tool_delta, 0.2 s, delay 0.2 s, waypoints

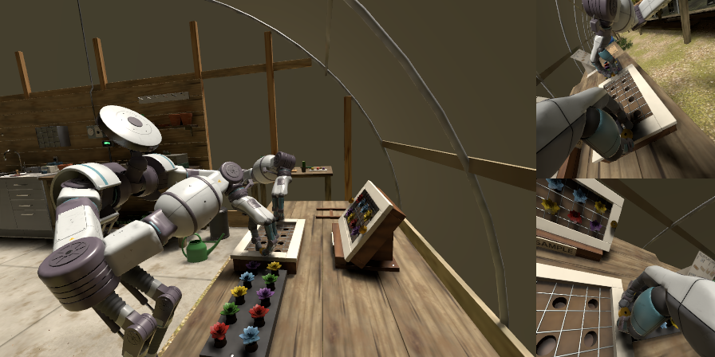R -40 359 757, 0 100 0, 75 0 -66, 18, tips 22 39 153, 34 78 155, 9 79 154. L 31 360 1072, 0 100 -1, 15 1 99, 17, tips 21 -40 153, 34 -76 155, 9 -77 154. Base. Camera 445, -1 18 98, 100 6 0

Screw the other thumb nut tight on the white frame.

R500500500500500499484t500502500i500498499m500498499 L500500497500500500485t499496499i499502499m500502499 B500500500
